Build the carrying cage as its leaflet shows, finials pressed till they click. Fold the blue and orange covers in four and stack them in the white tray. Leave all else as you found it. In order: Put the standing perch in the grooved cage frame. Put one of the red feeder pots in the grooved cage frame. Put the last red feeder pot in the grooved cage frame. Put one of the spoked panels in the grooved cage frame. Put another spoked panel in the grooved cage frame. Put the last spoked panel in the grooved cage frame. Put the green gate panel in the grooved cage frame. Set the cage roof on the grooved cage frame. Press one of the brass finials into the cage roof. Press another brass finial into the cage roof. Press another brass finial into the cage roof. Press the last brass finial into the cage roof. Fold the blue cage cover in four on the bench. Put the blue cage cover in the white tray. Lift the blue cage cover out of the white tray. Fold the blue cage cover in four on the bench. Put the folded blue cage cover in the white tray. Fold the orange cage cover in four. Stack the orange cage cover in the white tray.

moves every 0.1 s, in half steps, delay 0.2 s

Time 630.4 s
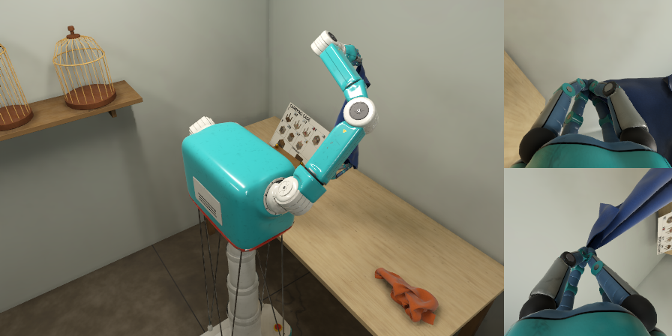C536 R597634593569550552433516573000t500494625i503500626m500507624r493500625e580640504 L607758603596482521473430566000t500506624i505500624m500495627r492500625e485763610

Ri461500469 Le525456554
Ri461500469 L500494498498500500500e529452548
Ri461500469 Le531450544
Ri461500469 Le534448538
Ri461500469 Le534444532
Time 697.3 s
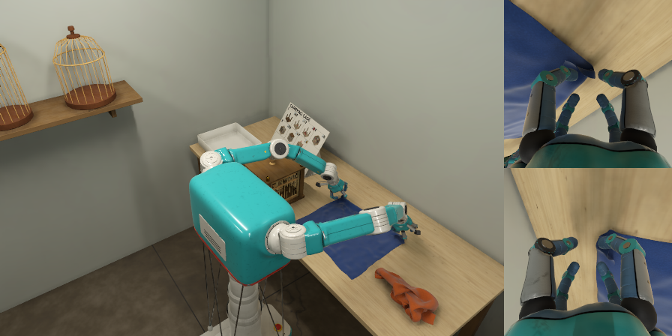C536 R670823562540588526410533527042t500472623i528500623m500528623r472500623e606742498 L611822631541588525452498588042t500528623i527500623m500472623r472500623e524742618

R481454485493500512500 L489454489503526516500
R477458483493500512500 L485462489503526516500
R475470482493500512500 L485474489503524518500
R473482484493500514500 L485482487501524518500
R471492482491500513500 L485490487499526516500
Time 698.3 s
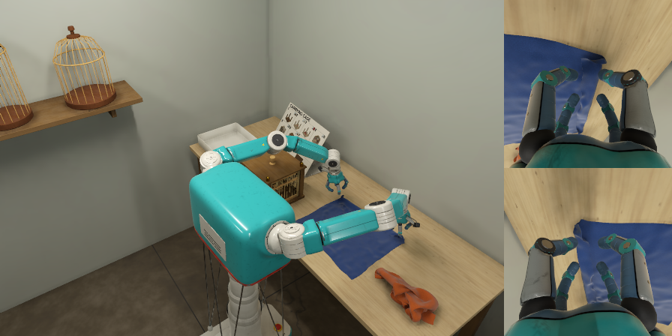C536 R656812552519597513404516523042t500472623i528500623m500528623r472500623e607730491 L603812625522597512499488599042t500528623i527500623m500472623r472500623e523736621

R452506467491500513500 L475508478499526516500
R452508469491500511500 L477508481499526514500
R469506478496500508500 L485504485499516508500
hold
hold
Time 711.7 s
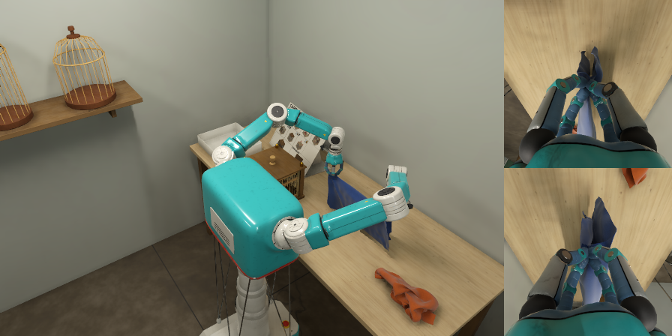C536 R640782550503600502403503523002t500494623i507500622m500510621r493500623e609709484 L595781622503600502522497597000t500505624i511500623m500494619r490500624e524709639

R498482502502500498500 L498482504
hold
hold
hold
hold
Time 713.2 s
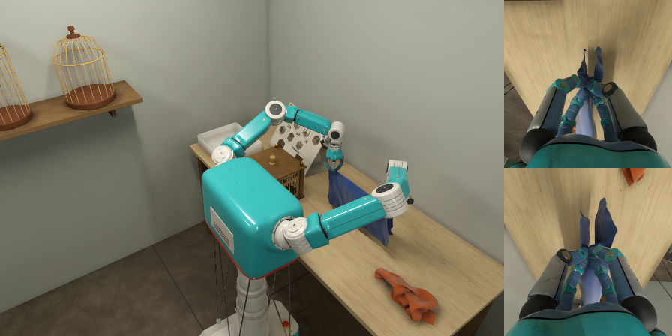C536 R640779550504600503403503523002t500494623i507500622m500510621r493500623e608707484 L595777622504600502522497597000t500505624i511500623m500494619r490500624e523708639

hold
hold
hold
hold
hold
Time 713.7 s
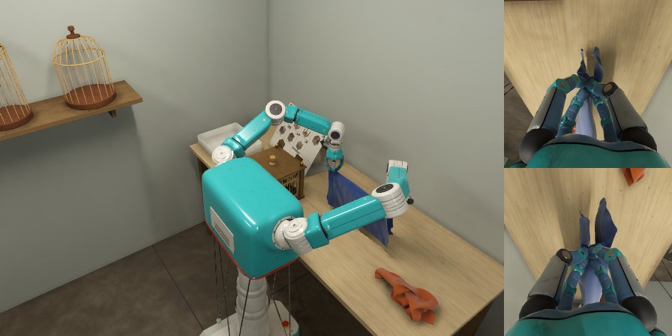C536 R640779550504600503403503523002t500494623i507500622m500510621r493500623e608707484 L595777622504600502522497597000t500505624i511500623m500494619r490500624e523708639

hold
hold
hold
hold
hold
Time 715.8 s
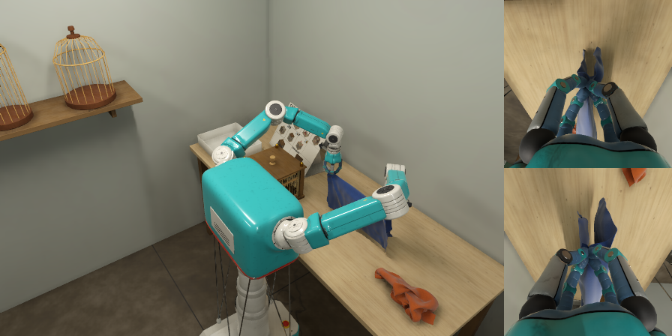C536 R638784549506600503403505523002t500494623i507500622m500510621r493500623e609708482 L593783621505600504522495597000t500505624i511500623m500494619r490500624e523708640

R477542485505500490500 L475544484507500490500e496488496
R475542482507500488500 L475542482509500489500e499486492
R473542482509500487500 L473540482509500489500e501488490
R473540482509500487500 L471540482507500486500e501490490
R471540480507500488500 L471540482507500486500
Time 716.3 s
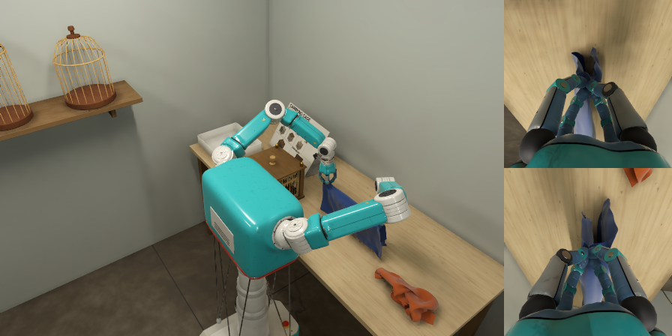C536 R632798545516598509404513523003t500494623i507500622m500510621r493500623e609709478 L586797617515598510522487597000t500505624i511500623m500494619r490500624e522706640

R469540480507500488500 L469538480507500488500
R469538480507500488500 L467538480509500489500
R467538478507500488500 L467538480509500489500
R467538478507500488500 L467538480507500488500e515508485
R467538480509500489500 L467536480507500488500e514524503
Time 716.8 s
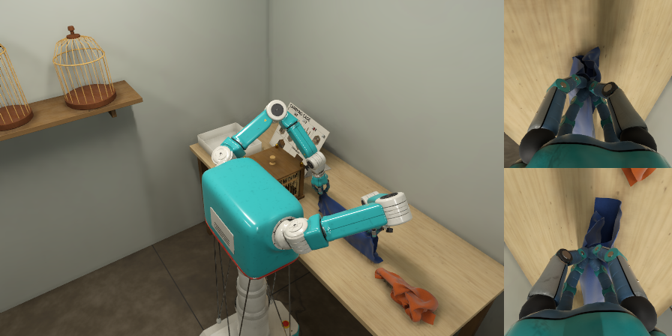C536 R625808541525596515405521524003t500494623i507500622m500510621r493500623e610711476 L580807613525595516520478596000t500505624i511500623m500495619r490500624e525704634

R467538480509500487500e516550475 L465538482507500488500e513540515
R467538478507500486500e518566467 L467536482509500487500e513552521
R469536478507500486500e516570469 L467536480509500487500m500520484e510570533
R469534478509500487500e512570471 L467536480509500487500e501600552
R467536478509500487500e510572473 L465536482507498486500e490624560
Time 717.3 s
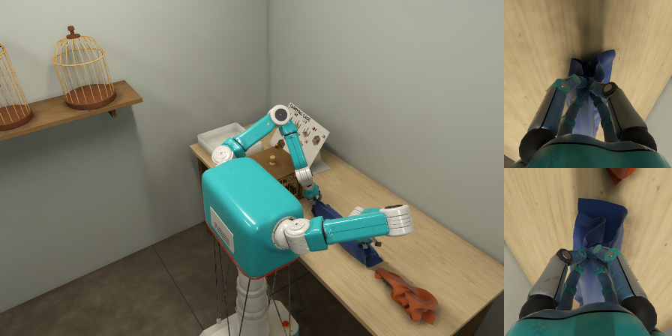C536 R616818535535591522408530525003t500494623i507500622m500510621r493500623e613724470 L571817608535591523518470594000t500505624i511500623m500495619r490500624e528715638

R467536478507500486500e506578476 L465534482507498486500e489628551
R469532478507500488500e502574476 L467530484509500487500e486614531
R471528480507500490500e498566476 L469528484507500490500e487596517
R477522483504500492500e497554480 L475522486504500492500e490572505
R481518487502500494500e497544486 L479518489504500494500e492556501
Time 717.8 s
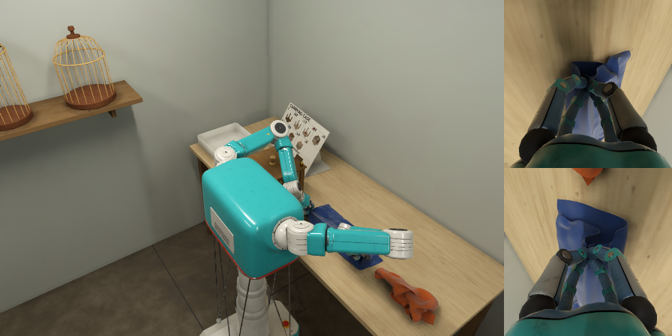C536 R608828530545585528412537528002t500494623i507500622m500510621r493500623e615742463 L563827603545584528513462592000t500505624i511500623m500495619r489500624e525745649

R489512489500500496500e495532488 L484512493e494538502
R492504494500500496500e497522490 L490506495502500498500e496522502
hold
hold
R502498500500500500500
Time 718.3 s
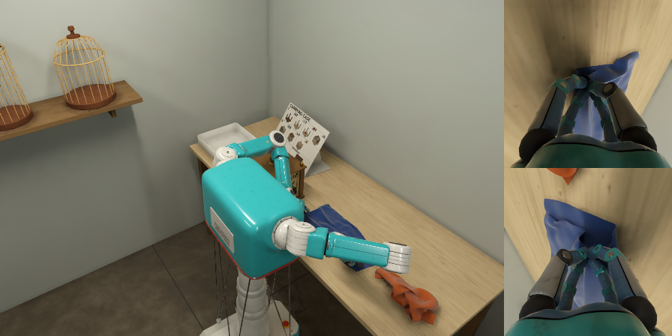C536 R604831528549582530413541529002t500494623i507500622m500510621r493500623e614750460 L559830600549582530511460591000t500505624i511500623m500495619r489500624e524754649

R500498500
hold
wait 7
R492498494496500504500 L490498497500500504500
R485498489494500508500e497504490 L482498493497500508500e492514507
R481498487494500508500e495508486 L481498491495500510500e490518507
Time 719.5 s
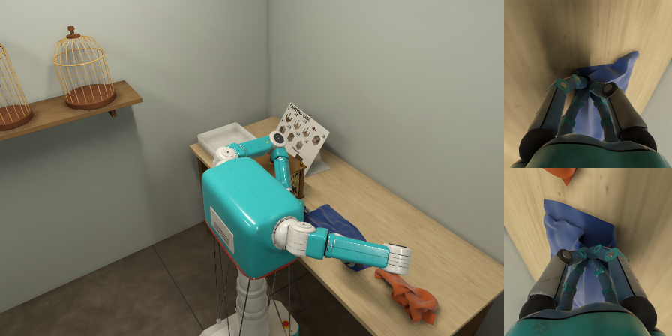C536 R603832528548583530413540529002t500494623i507500622m500510621r493500623e614750460 L559831600548582530512460591000t500505624i511500623m500495619r489500624e524754649

R479498487494500508500e497506488 L481498491495500510500e487518511
R481498487493500510500 L481498491495500510500e490516505
R481500487493500510500 L481500491495500510500e490516507
R481498489493500510500 L481500491495502510500e488518507
R479498487493500510500 L481498491495502510500e488518507
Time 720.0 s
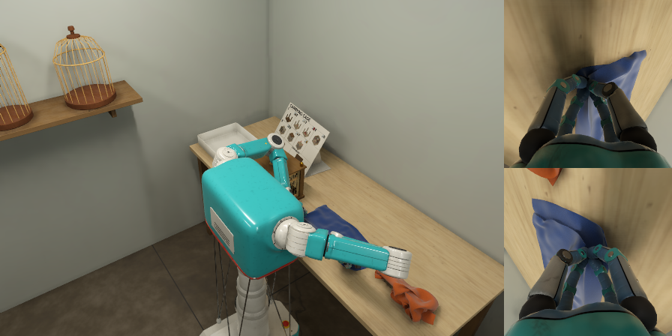C536 R599832525542587526410535527002t500494623i507500622m500510621r493500623e613751458 L554831597542587527514465592000t500505624i511500623m500495619r489500624e521759651

R479498489494500508500 L481498491493500512500e488516505
R479500487494500508500 L479500489493500512500e488520505
R477498489493500510500 L473506488493500512500e488526503
R498496504500500498500 L496498502500500500500
R507496508
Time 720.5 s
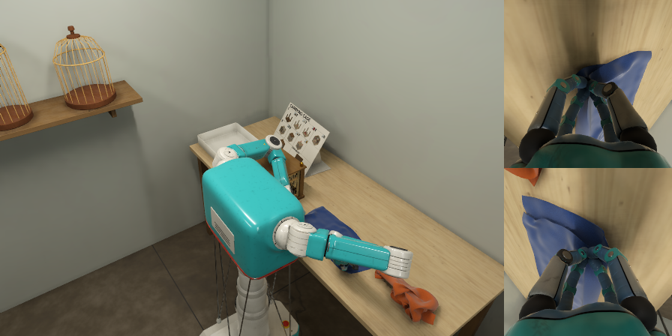C536 R593832521535591521408529526002t500494623i507500622m500509621r493500623e613750458 L552830595537590523516469594000t500505624i511500623m500495619r489500624e519761652

L494498502
hold
hold
L498498502500500500500
L498498500e506490498
Le510482497
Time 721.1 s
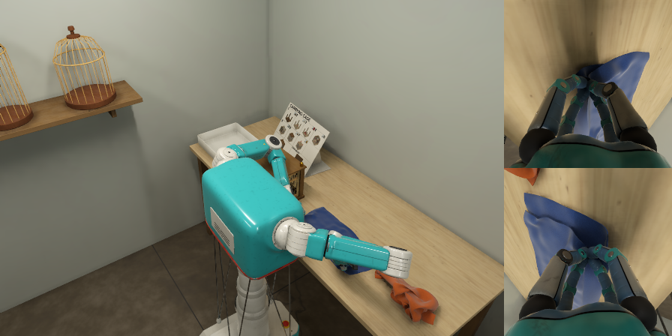C536 R594832522536591522408530526002t500494623i507500622m500509621r493500623e613751458 L552829595537590523516469594000t500505624i511500623m500495619r489500624e519761652

Le512476495
hold
hold
hold
hold
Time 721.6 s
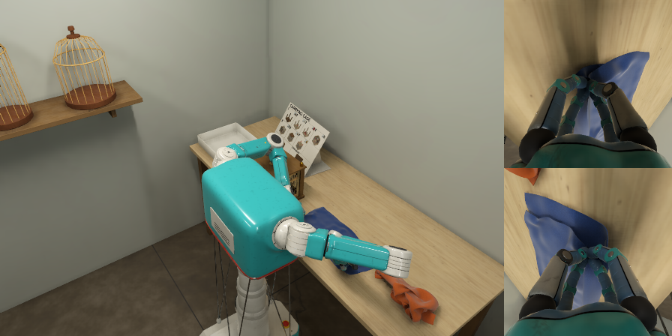C536 R594832522536591522408530526002t500494623i507500622m500509621r493500623e613751458 L552829595537590523516469594000t500505624i511500623m500495619r489500624e521758651

Rm500476482 Li468500476r532500475
Rt500514489i481500485m500484488r521500483 Lt500485489i477500484m500512491r523500483
Rt500495497i502500497m500502498r499500495 Lt500505497i498500495m500494500r502500494
Rt500481499i519500501m500517502r481500499 Lt500521500i515500500m500479504r484500499
Rt500480500i523500502m500520503r478500500 Lt500520500i519500501m500475505r481500500
Rt500480501i522500502m500519503r479500502 Lt500521501i519500502m500477505r481500502
Rt500491501i511500501m500509502r489500502 Lt500510500i510500501m500489502r490500501
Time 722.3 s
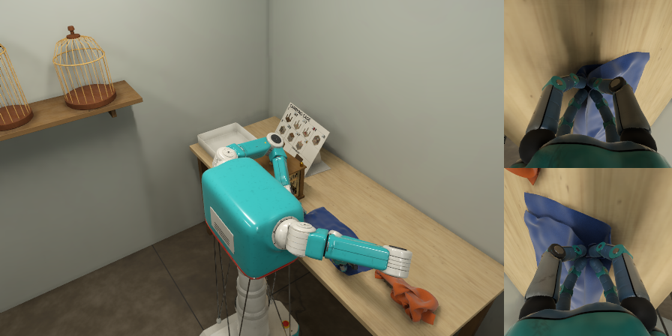C536 R594832522536591522408530526034t500476622i524500623m500524622r477500622e613751458 L552829595537590523516469594033t500523623i524500623m500477622r476500623e521758651

Ri503500501r497500501 Lt500504500i503500500m500497500r497500500
hold
Ri499500500 Lr501500500
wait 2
R498494500e497510492 L498494498e494510502
R498484500e486526469 L498484500e480528507
R498472498e475534454 L498472500e465534510
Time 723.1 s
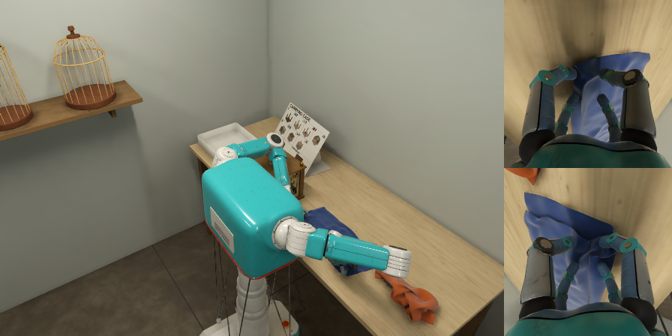C536 R594832522536591522408531526046t500470623i529500623m500530624r471500623e613751457 L552829595537590523516469594045t500530623i530500623m500471623r471500623e520758651

R500458498e471524454 L498458500e462526506
R500448500e470514462 L492454499e464520502
R496494502e507484510 L500492502500500498500
hold
hold
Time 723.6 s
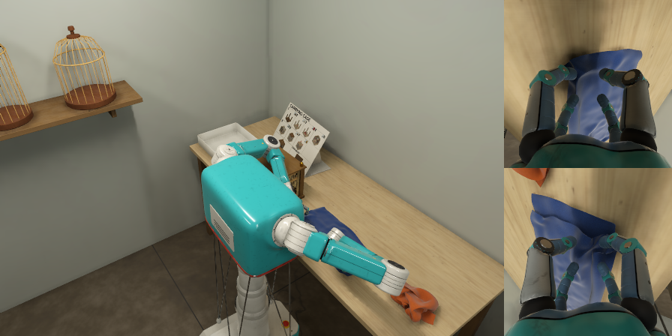C536 R594828522535591522408530526046t500470623i529500623m500530624r471500623e609758450 L553825595538590524516468594045t500530623i529500623m500471623r471500623e516762652

hold
hold
hold
Le514472497
Le529446490
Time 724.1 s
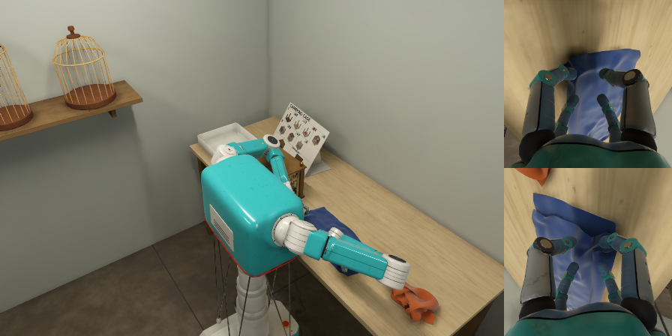C536 R594828522536591522408530526046t500470623i529500623m500530624r471500623e610755452 L553824595538589524516469594045t500530623i529500623m500471623r471500623e516761652

L500496498e533436486
Le529440486
Le525448484
hold
hold
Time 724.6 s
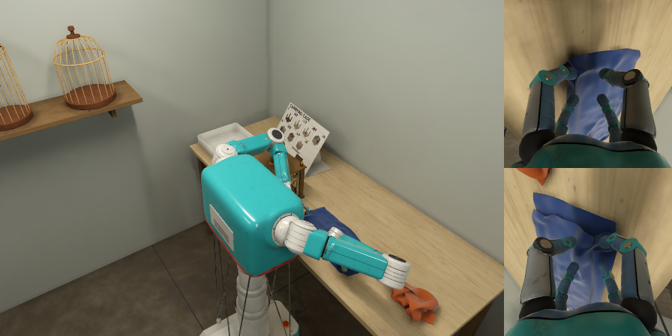C536 R594828522536591522408530526046t500470623i529500623m500530624r471500623e610755452 L553824595538589524516468593045t500530623i529500623m500471623r471500623e524746649

hold
hold
hold
R500488500498500504500 L500488498502512506500e496496504
R500480500498500506500 L500480498505524510500e491492511
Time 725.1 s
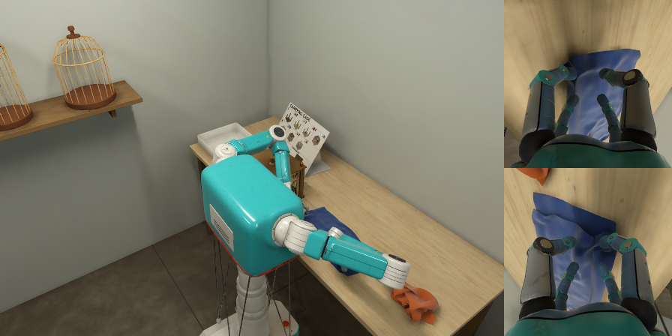C536 R594828522536591522408530526046t500470623i529500623m500530624r471500623e610755452 L553824595538589524516468594045t500530623i529500623m500471623r471500623e524746649

R500476500498500506500 L500476498507530512500e496482506
R500478498496500508500 L498476496507530512500
R502476500496500508500 L500476496505528512500
R502476500496500508500 L500476498505528512500
R500476500496500508500 L500478498507530512500
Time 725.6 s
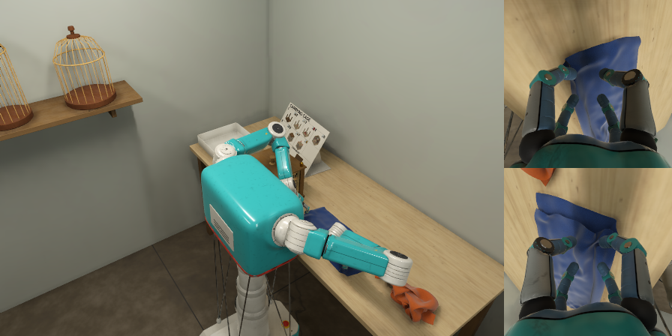C536 R594823522530593519407526525046t500470623i529500623m500530624r471500623e611749451 L553819595533592520542467585045t500530623i529500623m500471623r471500623e523740650

R502478500498500506500 L500478496507528512500
R502486500500500504500 L500484498503516508500
hold
L498498500
L498498498500500500500
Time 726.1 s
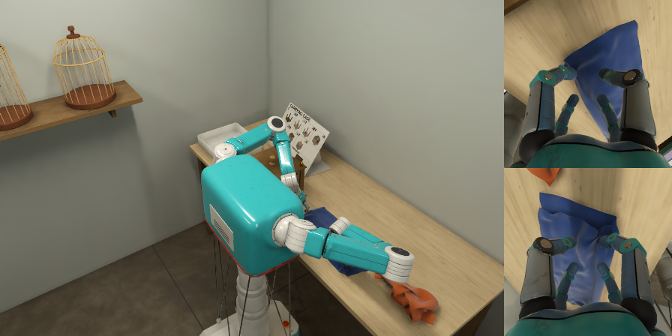C536 R595819522526595517405521524046t500470623i529500623m500530624r471500623e611746451 L553815594529594518559468574045t500530623i529500623m500471623r471500623e523734650

R500496500498498500500t500496500i504500500m500504500r496500500 L498496496t500504500i504500500m500496500r496500500
R511486511494486502500 L505488488498500502500
R527476524490472501500e505486508 L511480481494498506500m500496500r496500500e509484491
R532470530490466501500i502500500e509462521 L516476475492498505500
R528472530490464503500 L514476471492498505500
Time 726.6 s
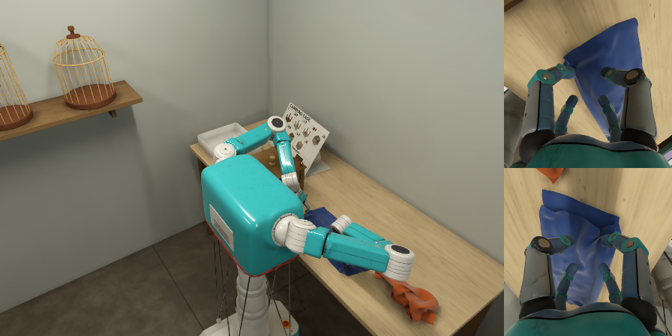C536 R598817525524596515403522514053t500467623i533500623m500533624r467500623e611744452 L554813592527595516559471575052t500533623i533500623m500467623r468500623e524733649

R526472534488464503500 L514478471492496505500
R524476536488466503500 L516478471494496506500
R524478536490466501500 L516482469494498506500
R520480535490466501500 L516484467492498505500
R518484537488464503500 L516488467492496505500
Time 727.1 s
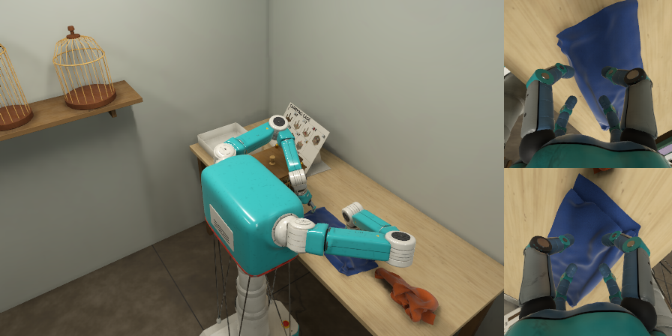C536 R606810535516598511405518476054t500466623i534500623m500534624r467500623e614736461 L559808583521597509559480579054t500533623i533500623m500466623r466500623e528731645

R514488535490466503500 L514490469494498506500
R509494521494480502500 L507494480496498504500
R502496506
hold
hold
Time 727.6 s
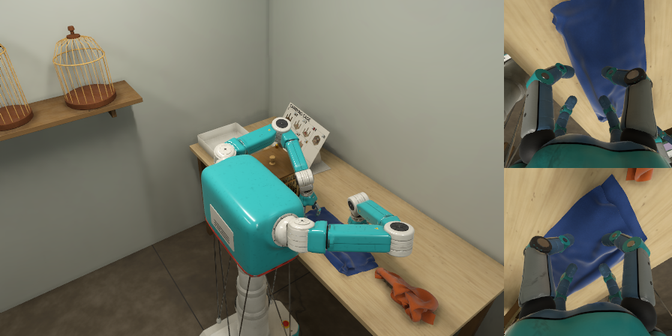C536 R608809541512599508410514458054t500466623i534500623m500534624r467500623e615735468 L562807578517598505558485580054t500533623i533500623m500466623r466500623e530731641

L500498500
hold
R500498498
hold
R500498498
hold
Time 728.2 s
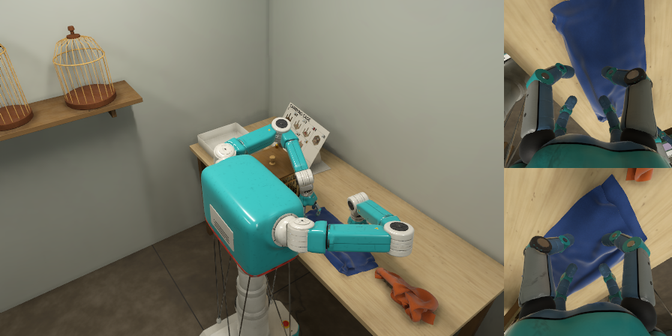C536 R608809541512599508410514458054t500466623i534500623m500534624r467500623e615735468 L562807578518598505558485580054t500533623i533500623m500466623r466500623e530732641

hold
R503496516498484502500 L505496484496498502500
R508496533496470504500 L514496469494496506500
R509496543496464504500e506500538 L518498461492494507500
R507498543498464506500e503498540 L518498461492492507500
R503498546498462506500 L517498459492492505500
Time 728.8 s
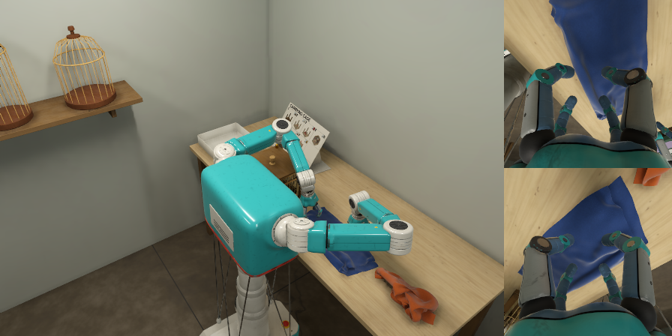C536 R609809545509599507417512446054t500466623i534500623m500534624r467500623e616735473 L564806574515599503556489582054t500533623i533500623m500466623r466500623e532733638

R501496550498462506500 L519496457492494505500
R499496552498464506500 L521496457492494507500
R497496552500464506500 L521498457492492507500
R495496554500464504500 L519498455492492505500
R493496552498466504500 L517496455492494505500
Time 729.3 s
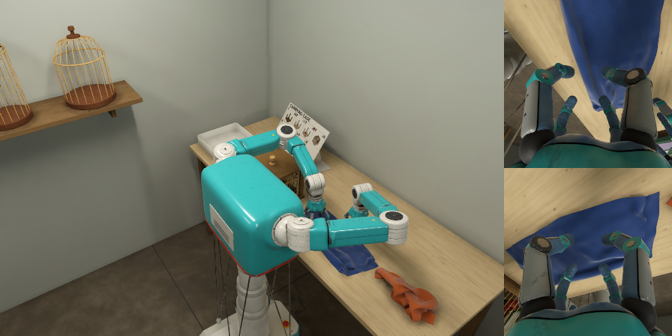C536 R610809558501600507440506420054t500466623i534500623m500534624r467500623e615737486 L569807563508600496551499586054t500533623i533500623m500466623r466500623e537737630

R494498532498478502500 L512498473494496504500
L503498490
hold
R498496498
hold
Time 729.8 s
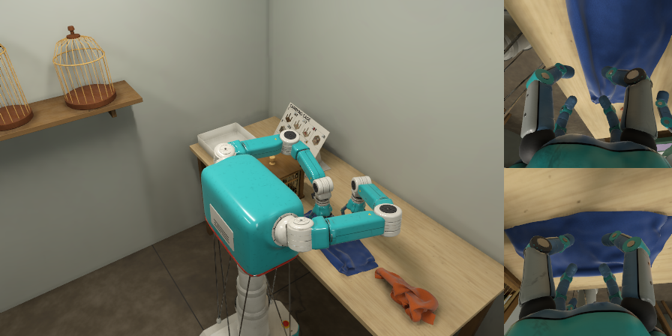C536 R609809567497600505457503410054t500466623i534500623m500534624r467500623e614738493 L572807556505599491547506588054t500533623i533500623m500466623r466500623e539739625

hold
L500498500
R498496500
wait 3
L498500500
R498498500 Le500492500
Re500494502 Le500488496
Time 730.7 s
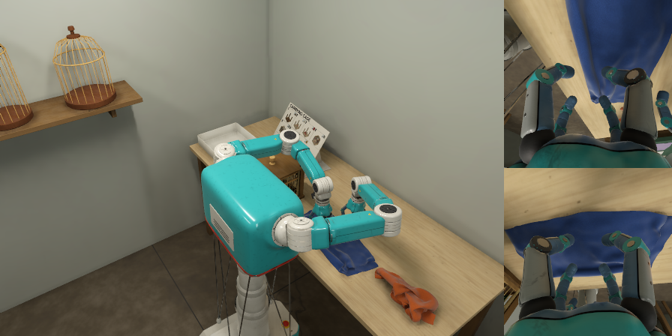C536 R609809567497600505456503410054t500466623i534500623m500534624r467500623e614738493 L572807556505599491547505588054t500533623i533500623m500466623r466500623e539739626

Re498490502 Le500488496
R500500498e498488502 Le500490496
Re498488504 L498500498e498490496
Re498486504 Le498488494
Re496482506 Le498484494
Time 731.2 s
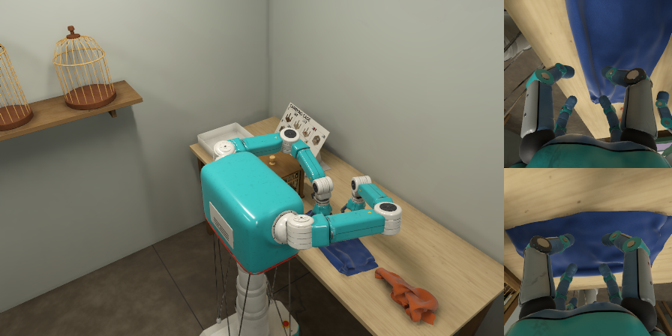C536 R609809567497600505456503410054t500466623i534500623m500534624r467500623e614735494 L572807556505599491547505588054t500533623i533500623m500466623r466500623e539736625

R498498500e496484506 L498500500e498484494
Re496484506 Le498484494
Re496484506 Le498486494
Re496484506 Le498484494
Re496484506 Le498486494
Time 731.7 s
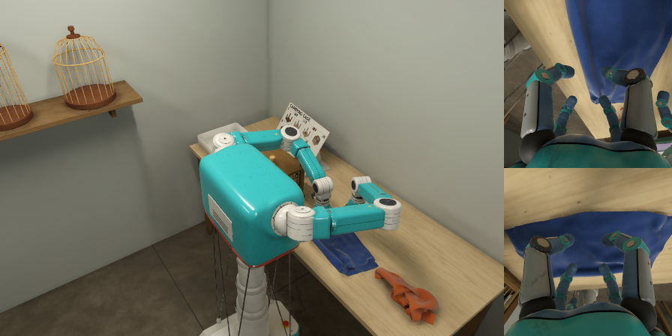C536 R609809567497600505456503410054t500466623i534500623m500534624r467500623e613731495 L572807556505599491547506588054t500533623i533500623m500466623r466500623e538731623

Re496486504 Le498488494
R500496498e496488504 Le496488494
Re496488504 Le496488494
Re496490504 L498496500e498490496
L498496500
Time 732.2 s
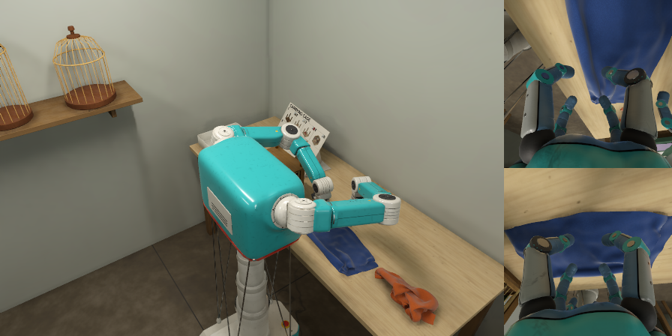C536 R609809567497600505456503410054t500466623i534500623m500534624r467500623e612727497 L572807556505599491547506588054t500533623i533500623m500466623r466500623e538727621

hold
hold
hold
R498494500
hold
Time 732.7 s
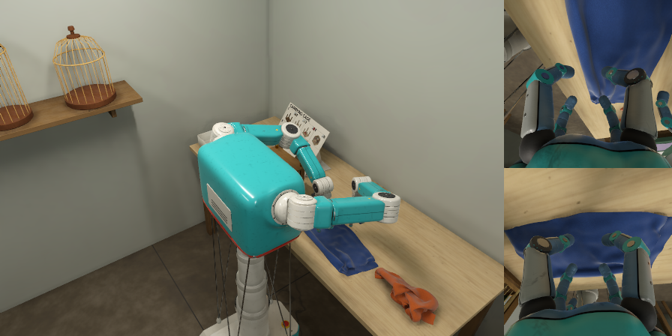C536 R609809567497600505456503410054t500466623i534500623m500534624r467500623e611726497 L572807556505599491547505588054t500533623i533500623m500466623r466500623e538727621

L498498500
R496512500 L500514496502498500500
R494530502498500498500 L503536492504494502500
R492542503496500498500 L503546490504492502500
R494544504496500498500 L504546492504492502500
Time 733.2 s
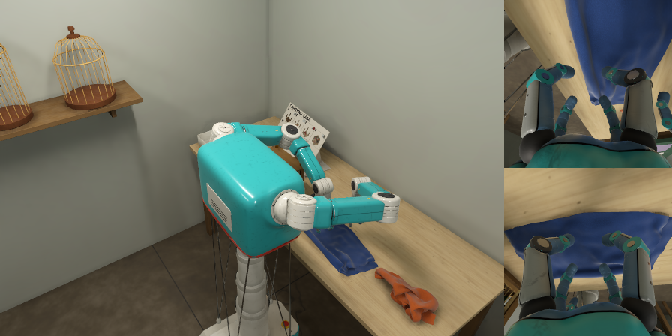C536 R608812567497600505456503410054t500466623i534500623m500534624r467500623e611728498 L573811555505600492546505589054t500533623i533500623m500466623r466500623e538729619

R492544501496500498500 L502548494504492502500
R494544502496502498500 L503546492504492502500
R494546500496502498500 L500546494506492502500
R494544500496500498500 L500546496506492504500
R494546500 L500546498506492504500
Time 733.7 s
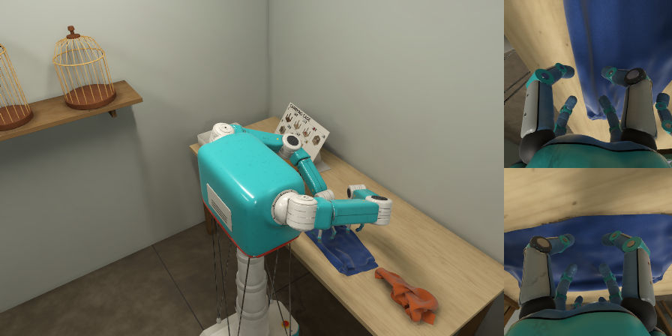C536 R607826568499600501456500410054t500466623i534500623m500534624r467500623e607736503 L574825553502600497538502592054t500533623i533500623m500466623r466500623e537738611

R494546500500500498500 L500544498506492502500
R496530500 L498530498
L498510498502498500500
hold
hold
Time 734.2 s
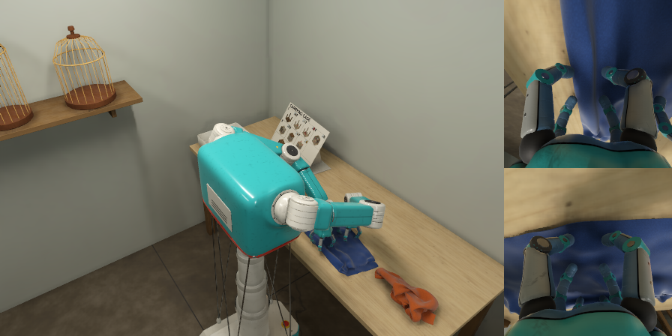C536 R606835568500600500456500410054t500466623i534500623m500534624r467500623e603742506 L574833553500600500534500594054t500533623i533500623m500466623r466500623e536744605

hold
R500500498 L498500500
R498504498 L498506500
R498510500 L498510500
R498510500 L498510498
R498508500 L500510498
R500506498 L500506500
